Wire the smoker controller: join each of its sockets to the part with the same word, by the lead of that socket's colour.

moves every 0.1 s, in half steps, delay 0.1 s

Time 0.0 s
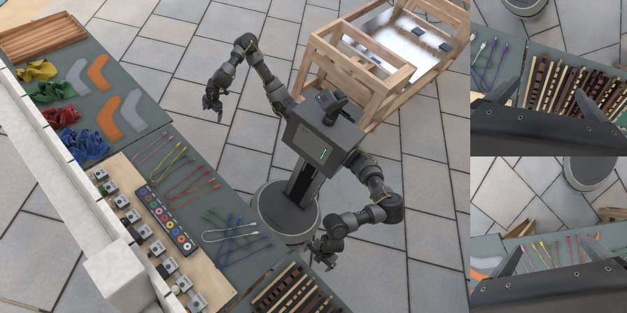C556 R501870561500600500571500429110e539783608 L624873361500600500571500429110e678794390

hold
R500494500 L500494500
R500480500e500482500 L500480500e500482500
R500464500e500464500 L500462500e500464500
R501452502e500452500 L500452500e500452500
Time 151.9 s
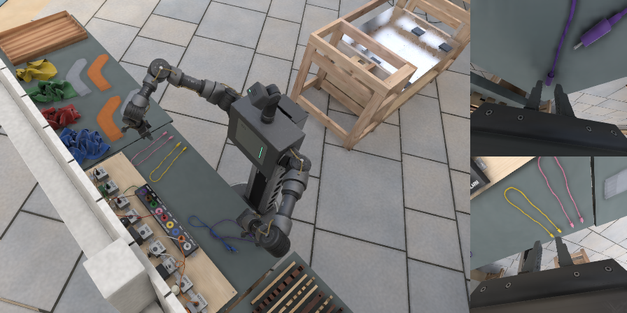C556 R419884527530594517451500587028e434795561 L583937401545589490522500598025e571835367

L501516502
hold
L500504500
L500504500501500502476
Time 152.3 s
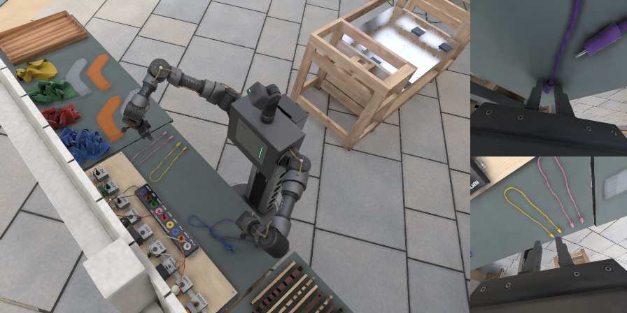C556 R419884527530594517451500587028e434795561 L583941401545589490522500598024e570839367

hold
hold
hold
hold
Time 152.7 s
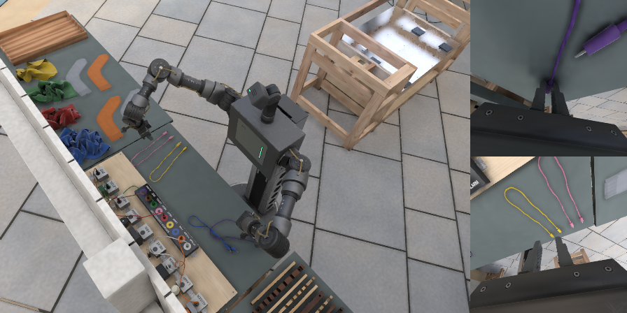C556 R419884527530594517451500587028e434795561 L583941401544589490522500598012e571839367

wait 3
L485484504501500502500
L465462509504500505500
L438432518508502509500
L421410523513502516500e503410501
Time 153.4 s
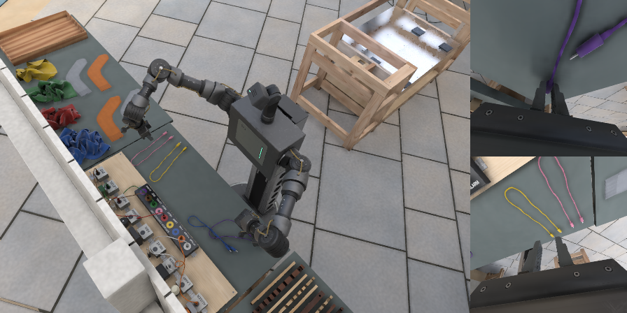C556 R419884527530594517451500587028e434795561 L578936402542590492522499597012e570836367

L401390529521504524500e522390499
L394380532525506528500e540390498
L390376532528504534500e552398504
L390372532526504537500
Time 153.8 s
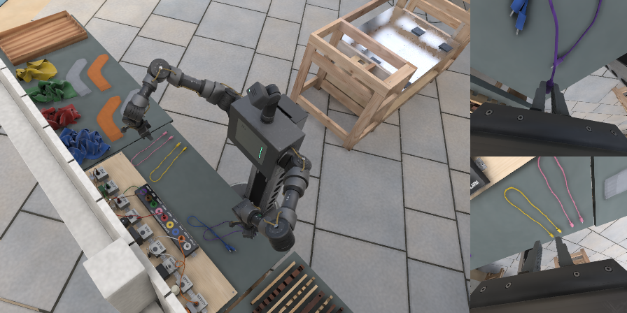C556 R419884527530594517451500587028e434795561 L559914408527596503526490596012e573816367

L394368532527502538500
L398362531529502538500
L404358530533502536500
L411354527533502536500e567460504
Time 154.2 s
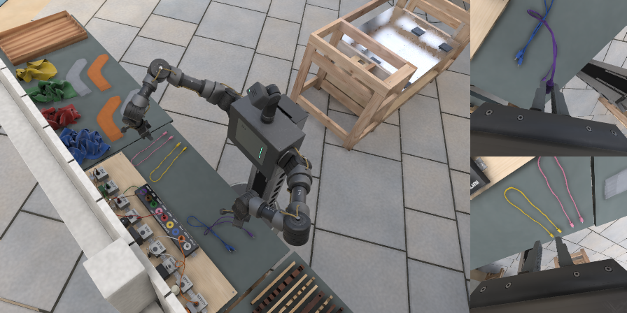C556 R419884527530594517451500587028e434795561 L539888414502598521532479593012e585800368

L418350526536504539500e567472504
L424348526537508541500e562484502
L428346524536512543500e551496498
L431344523534514544500e536500498
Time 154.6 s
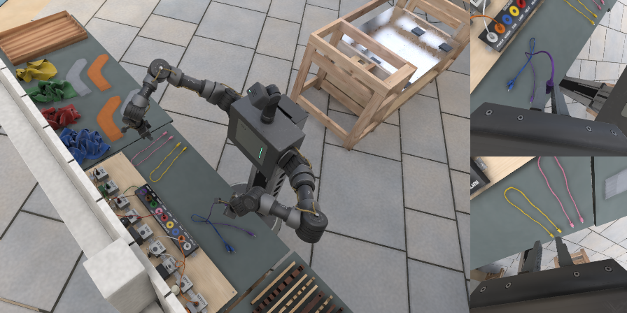C556 R419884527530594517451500587028e434795561 L523859419479588543542468585012e597794369

L437340520531516543500e523500499
L441338519530516544500e513500501
L448336516526518545500e505496502
L458334514522518547500
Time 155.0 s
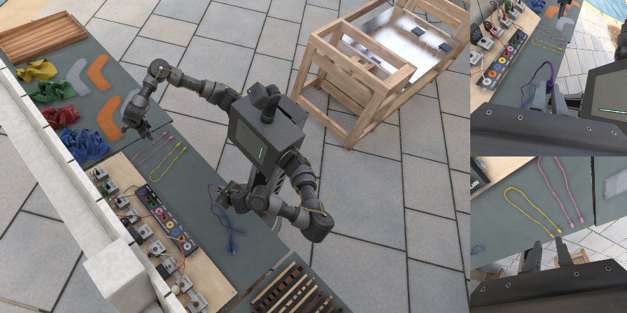C556 R419884527530594517451500587028e434795561 L511827423462568563561467572012e602793369

L467332510519516549500
L475332507518514551500
L483328505516512554500
L490334502516510552500
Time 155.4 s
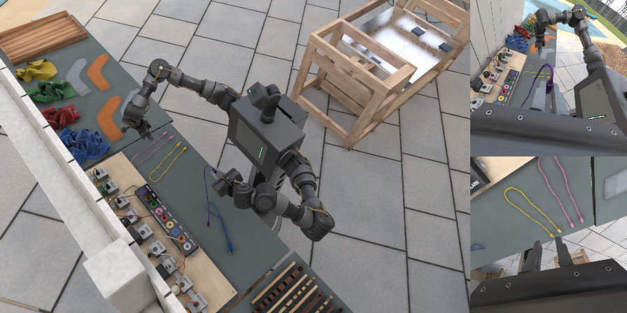C556 R419884527530594517451500587028e434795561 L505794426451546574577482561012e602792370

L494352501512508543500
L496382500509504531500
L497422499505502517500
L497454499
